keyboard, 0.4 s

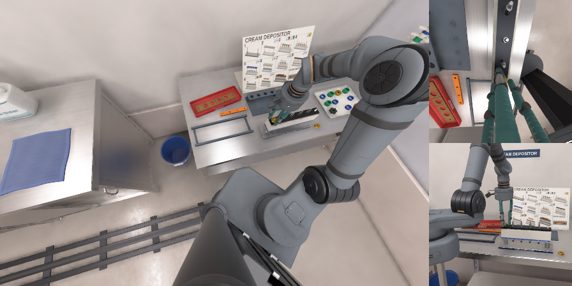R 303 623 371, 0 100 0, 88 0 -47, 36. Base. Camera 766, 0 93 36, 100 0 0

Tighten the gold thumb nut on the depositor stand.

> q46
